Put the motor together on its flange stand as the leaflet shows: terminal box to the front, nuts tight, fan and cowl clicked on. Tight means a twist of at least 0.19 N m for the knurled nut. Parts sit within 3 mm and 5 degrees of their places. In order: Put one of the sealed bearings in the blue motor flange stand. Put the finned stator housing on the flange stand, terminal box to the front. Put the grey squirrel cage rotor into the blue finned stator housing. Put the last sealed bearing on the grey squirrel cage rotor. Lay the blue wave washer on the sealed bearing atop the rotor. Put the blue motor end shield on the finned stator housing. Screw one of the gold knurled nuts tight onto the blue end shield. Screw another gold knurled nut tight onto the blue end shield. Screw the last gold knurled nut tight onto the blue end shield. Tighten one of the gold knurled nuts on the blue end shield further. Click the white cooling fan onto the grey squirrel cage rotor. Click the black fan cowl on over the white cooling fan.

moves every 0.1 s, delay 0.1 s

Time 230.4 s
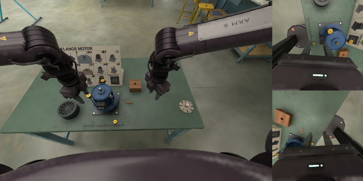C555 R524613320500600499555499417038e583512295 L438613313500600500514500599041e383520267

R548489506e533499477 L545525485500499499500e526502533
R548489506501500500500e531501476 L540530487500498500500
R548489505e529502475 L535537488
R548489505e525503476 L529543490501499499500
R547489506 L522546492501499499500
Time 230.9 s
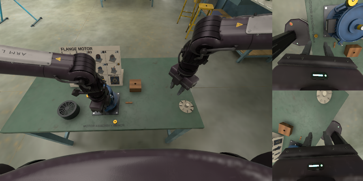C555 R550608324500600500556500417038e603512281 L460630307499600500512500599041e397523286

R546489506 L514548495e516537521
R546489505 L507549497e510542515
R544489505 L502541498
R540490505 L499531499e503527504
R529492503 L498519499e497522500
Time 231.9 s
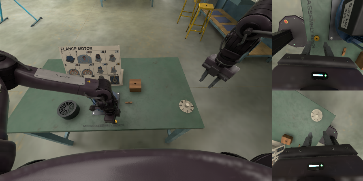C555 R582600329500600500556500417038e617517264 L466659305500600500510500599041e405547296

hold
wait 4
R497499498 L498500499
hold
hold
hold
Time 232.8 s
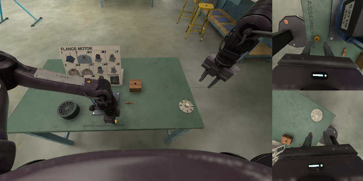C555 R582600328500600500555500417038e616516264 L465659305500600500510500599041e405547296

L498505499
L497512498
L497518497
L497521498
L497519498
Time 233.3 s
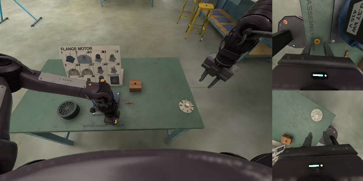C555 R582600328500600500556500417038e616516264 L464666304500600500510500599041e406552297

L498513499
L499506499
hold
hold
L499499499500500499473
hold
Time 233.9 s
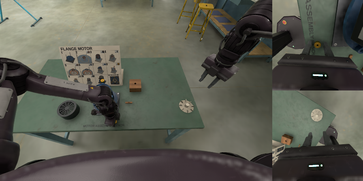C555 R582600328500600500556500417038e616517264 L464670304500600500510500599041e406554297

hold
hold
L500500499
hold
hold
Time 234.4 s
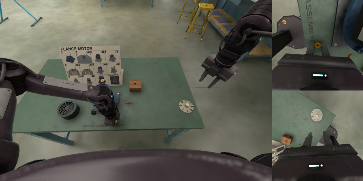C555 R582600328500600500556500417038e616516264 L464670304500600500510500599024e405554296

hold
L499492499
L499482499
L500468499e495478499
L499456499
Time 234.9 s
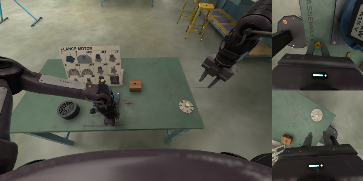C555 R582600328500600500556500417038e617516264 L464662304501600500510500599023e404549296

L499449500
L499447501
L499447506500498501500
L499448512500496500500e497471492
L498449517500495500500
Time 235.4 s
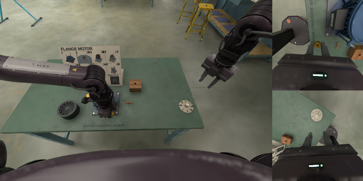C555 R582600328500600500556500417038e617517265 L464637306500600500508499600023e399537292

L498453522500495500500e501470492
L497465533499495500500e510473498
L497478543500495500500e515484504
L498490542500496500500e515495508
L497497533500497500500e514500509
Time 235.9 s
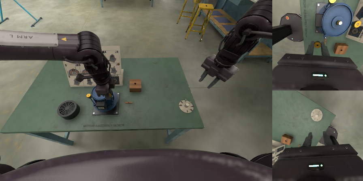C555 R582600329500600500555500417038e616516265 L463618324500600500499500600023e401523289

L497502519501498500500
L498504507
L499503501
hold
hold
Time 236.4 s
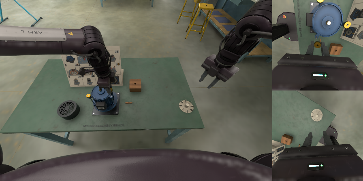C555 R582600328500600500556500417038e617517264 L462619332500600500496500600023e405524292

hold
R499499499
hold
hold
L497504497
L495509495
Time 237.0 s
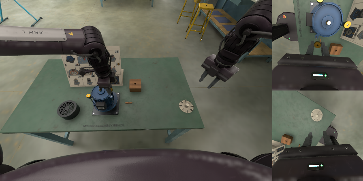C555 R582600328500600500556500417038e617517264 L462619332500600500496500600023e405524292

L495514495
L496516497
L497516498
L499514498
L500511498
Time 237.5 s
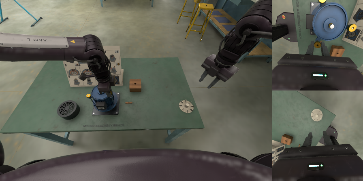C555 R582600328500600500556500417038e617517264 L461627330500600500496500600023e404528292

L501507499
L501504499
hold
L501500499
hold
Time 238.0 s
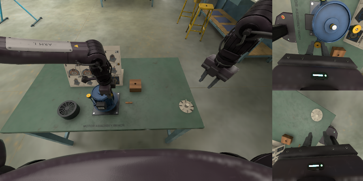C555 R582600328500600500556500417038e617517264 L461630330500600500496500600023e405530294

L501500499500503500500
L501500499500522500500e505493501
L501500499500543500500
L501500499500553500500
L501500498500554500500
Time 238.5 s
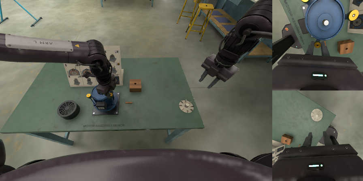C555 R582600328500600500556500417038e617517264 L461630331500600500538500593023e406527294

L501500498500554500500
L501500498500554500500e504497501
L500500497500554500500e500502501
L500500497500555500500
L500500497500554500500e503499501
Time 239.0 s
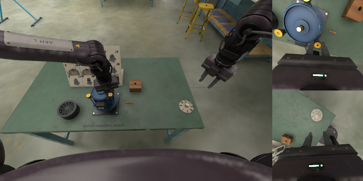C555 R582600328500600500556500417038e617517264 L461630331500600500599500516023e407524293

L499500497500554500500e500503501
L499500497500554500500
L499500497500554500500e501503502
L498500497500554500500
L498500498500554501500e502502502
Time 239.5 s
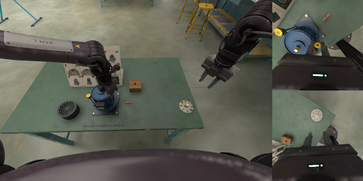C555 R582601328500600500556500417038e616517264 L461631330501600500565500424023e407524293

L498500498500554501500
L497500498500554500500e501503501
L497500498500554500500
L497500499501553500500
L497500499501553501500
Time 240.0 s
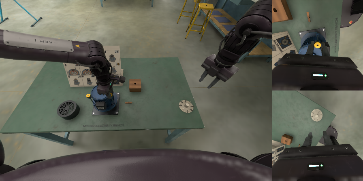C555 R582600328500600500556500417038e616517264 L461630330501600500468500405023e407523293

L497500500501550501514
L497500500501535500509
L498500500500517500500
L498500500500506501500
hold
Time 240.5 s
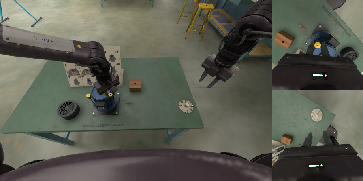C555 R582600329500600500556500417038e616517265 L461631330500600499418500443024e410519293

L499500500501500500500
hold
hold
hold
hold
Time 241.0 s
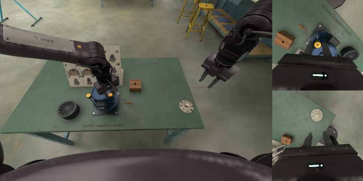C555 R582600328500600500556500417038e616517264 L461631330500600500417500444032e411519293

hold
L499499499500477500500
L499499499500454500500
L499500499500446499500
L499500499500446499500
L499499499500446500500
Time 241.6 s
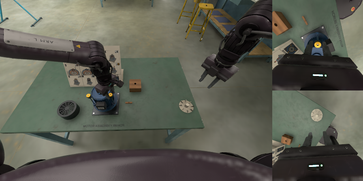C555 R582600328500600500556500417038e616517264 L461631330500600500459500409032e408523293

L499499498500447500500
L499500498500447500500e496509501
L499500499500446500500
L500499500500446500500
L499500499500446499500
